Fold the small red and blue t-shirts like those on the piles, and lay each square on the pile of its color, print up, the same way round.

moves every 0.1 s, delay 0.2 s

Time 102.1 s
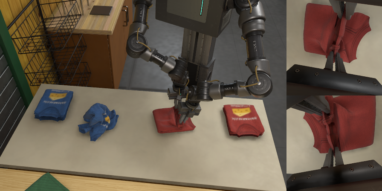C543 R553788531501600495401500487007e497695546 L557788504474597500596525513008e629699478

hold
hold
hold
hold
hold
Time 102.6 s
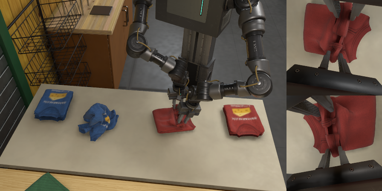C543 R553788531501600495401500487026e497695546 L557788504474597500596525513026e629699478

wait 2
R503501500 L503501501
R506502501500500499500 L506502501501500498500
R510503502500500497500 L510503501501500497500
R512503502500500496500 L512503501500500496500
R515503502501500496500e504509505 L515504502500500495500
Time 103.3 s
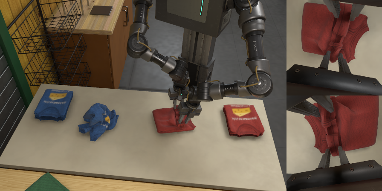C543 R555789532503600495401502486026e498696547 L559789504476597501596523513026e629699478

R517502502501500496500e505513508 L516503503501500495500
R517501502500500496500e505511507 L518501503501501496500
R517501503500500496500 L518500502500501497500
R517500503501500496500 L517501502500500497500
R517500503501500496500 L516501503
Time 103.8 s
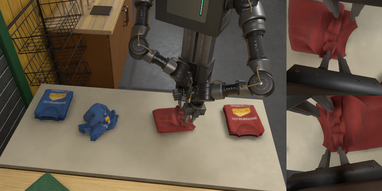C543 R564790533510599496401510487026e500701550 L568790505484599502598516513026e632698477

R517500502500500495500 L517500502501500498500
R516500502500500495500 L517499502501500497500
R514497502501500496500 L515497502500500498500
R512493502501500496500 L512493502
R508488501 L508489501500500501500
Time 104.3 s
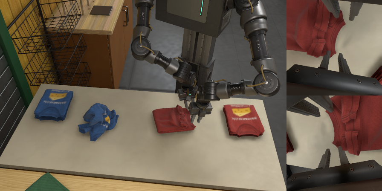C543 R573790534518598497402518487026e503703551 L576790506488599502598512513026e637697477

R503485501 L503485500
R500484500 L500484500500500502500
R498484500500500501500 L497484500500500502500
R496484500 L496484500499500502500
R495485499499500502500e497489493 L495485499499500502500
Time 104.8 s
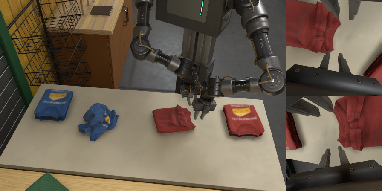C543 R575782534520598498403519487026e503700549 L578782506485599502598514513026e641693476

R494487499 L495487499
R494490500500500501500 L494490500500500501500
R495493500 L494493500
R497495500 L496495500500500501500
L498497500
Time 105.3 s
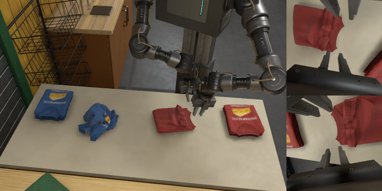C543 R572776534518598497402517487026e500696547 L575776506483598501598517513026e639691474

R499499500
hold
hold
R496501499500500501497 L496500499500500499497
R491501499500500501491 L491500499500500499491
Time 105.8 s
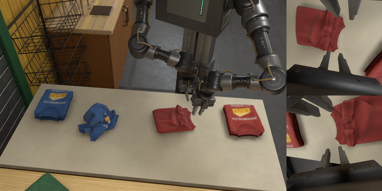C543 R571775534518598497402517487026e500696546 L575775506482598501598518513026e639691474

R485501498500500501500 L485501499500500498500
R481502498500500501492 L482502498501500497493
R479503497500500501500 L478503497501500497500
R477504497500500501500 L477504497500500496497e466500497
R477505497500500502500 L477505497500500496500
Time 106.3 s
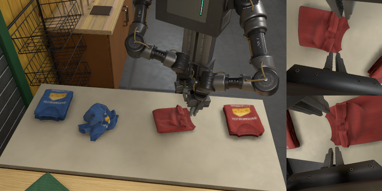C543 R563776533516599497402515487008e494695547 L567776505486599502598514513010e628692473

R477506498 L477506497500500495500
R478507498 L478507497501500494500
R479508497500500501503 L478508498501500492500e458496503
R480511497500500501503 L481511498501500491500e454492504
R483514498500500501503 L483514498501500490500e455492506
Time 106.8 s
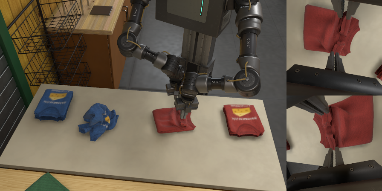C543 R551779531514599497402513487008e485695550 L555780503496600504599503513004e608691473

R490519499500500501496 L490518498501500492500e465496508
R497522500 L496521499500500494500e477503509
R500522500 L500521499500500496500e486508510
R500518500 L501518501500500497500
R500513500 L500513500
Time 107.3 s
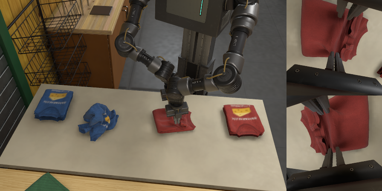C543 R546790530512599497402512487011e484699553 L550790503510599505599489513004e591691478

R500509501 L500509501500500499500
R500504500 L500504501
hold
hold
L500500500
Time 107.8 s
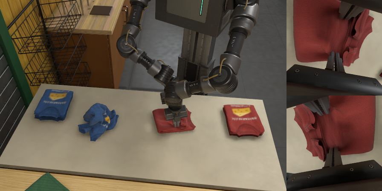C543 R546794530512599497402512487003e485701554 L550794503512599505598487513004e590693480

hold
hold
L500500500
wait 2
R500501500 L500501500
hold
L500501501
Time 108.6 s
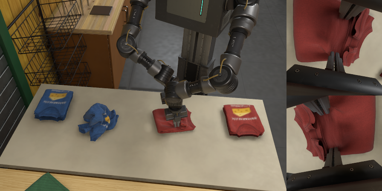C543 R546794530512599497402512487003e485701554 L550794503512599505598488513004e590693480

R500501500
L501501500
R500501501
L500501500
R500501500 L500501500
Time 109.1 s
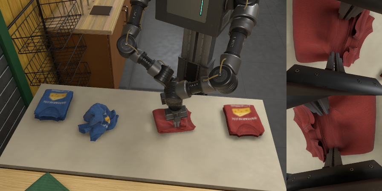C543 R546794530512599497402512487003e485702555 L550794503512599505598488513004e590694480

hold
R501501500 L500501500
hold
hold
hold
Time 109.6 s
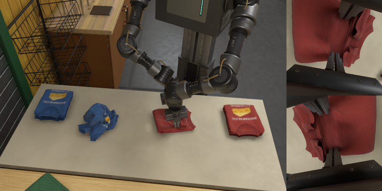C543 R547795530512599497402512487003e486702555 L550795503512599505598488513004e590694480

hold
R500501500 L501501500
hold
R500501500
R500501500 L500501501
hold
R500501500
R500502500
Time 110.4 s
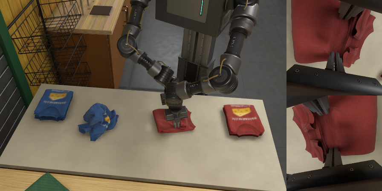C543 R547795530512599497402512487003e486702555 L550795503512599505598488513004e590694480

L500501500
hold
R501501500
hold
L501501500
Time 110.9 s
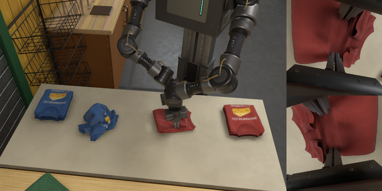C543 R547796530512599497402512487003e486702555 L550795503512599505598488513004e590694481

hold
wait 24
R502500501500500500509 L502500500500500500508
R504500501500500500517 L504500501500500500517
R505500501 L505500501
R505500500500500500512 L505500501500500500514
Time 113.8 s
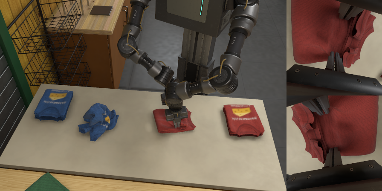C543 R548796531512599497402512487017e487703555 L551795503512599505598488513015e591694480

R505500500 L505500500
R504500500500500500508 L504500500500500500509
R504500501 L505500501
R504500501500500500509 L505500501500500500508
R505500501 L505500501
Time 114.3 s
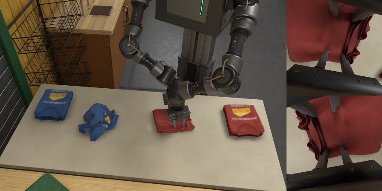C543 R550796531512599497402512487037e489703554 L554795503512599505598488513038e593694479

R505500501500500500509 L505500501501500500509
R506500501 L505500500
R505500500500500500508 L505500500500500500508
R505500500 L505500501
R504500501500500500509 L505500501500500499509
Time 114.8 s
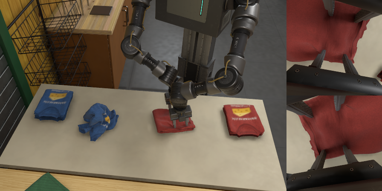C543 R553795531512599497402512487062e491703554 L556795504511599505598488513063e596694478

R505500501 L505500501
R505500501500500500508 L504500500500500500508
R506500501 L505501500
R505500501500500499509 L505500501500500500509
R505499501 L506500501
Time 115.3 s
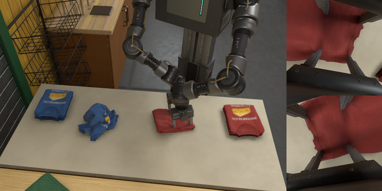C543 R555795531512599497401511487079e493704554 L559794504511599505598488513080e598694478

R504500500 L504500501
R503500500
L501500500
hold
hold
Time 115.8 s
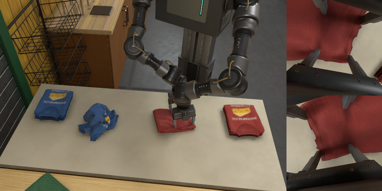C543 R557795532512599497402512487088e494704554 L561794504511599505598488513089e599694477

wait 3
R501495500 L500496500
R500489500 L500490500500500500500
R499482500 L500483500500500501500
R498476500500500500490 L498478499500500502490
R493474500e489486492 L493475498e495483491
